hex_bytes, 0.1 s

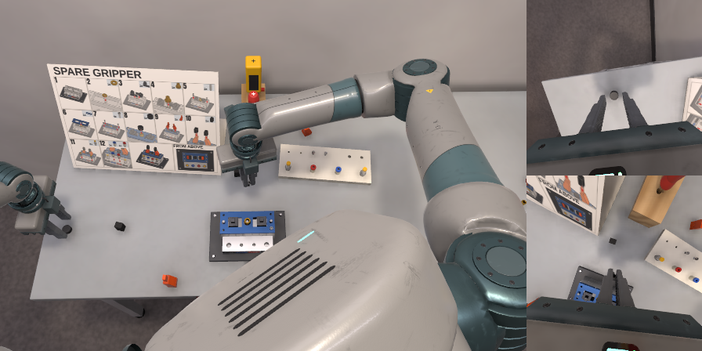R -29 953 459, 0 100 1, 96 0 28, 7. L -508 1017 358, 0 100 0, -2 0 100, 39. Base. Camera 1053, 1 90 44, 100 -1 0

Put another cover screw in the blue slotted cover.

77B7327FF800800800FF18057FF803800800800B11800800800
